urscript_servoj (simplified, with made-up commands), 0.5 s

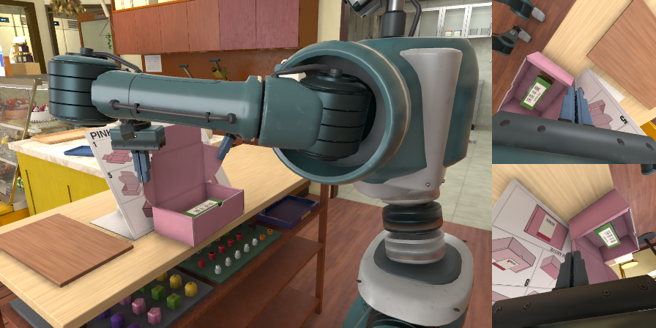R joints 77 52 -79 99 94 -60 -21, 522 -149 152, 23 50 -83, -91 42 0, 2. L joints 98 33 -99 86 98 -82 -12, 524 142 171, 3 -6 -100, 90 43 0, 2. Torso joints 435. Base. Camera -103 640 430, 53 -79 -29, -83 -55 -2
right: servoj([1.3496, 0.8990, -1.3869, 1.7305, 1.6412, -1.0454, -0.3661])
right: rq_move(250)
left: servoj([1.7146, 0.5717, -1.7257, 1.4995, 1.7105, -1.4360, -0.2177])
left: rq_move(251)
set_torso([0.435])
set_base([0.000, 0.000, 0.0000])

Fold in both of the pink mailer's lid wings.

right: servoj([1.2770, 0.8212, -1.3799, 2.1012, 0.8957, -1.2532, 0.9164])
right: rq_move(255)
left: servoj([1.7458, 0.5593, -1.7539, 1.6820, 1.6230, -1.3977, 0.7227])
left: rq_move(255)
set_torso([0.436])
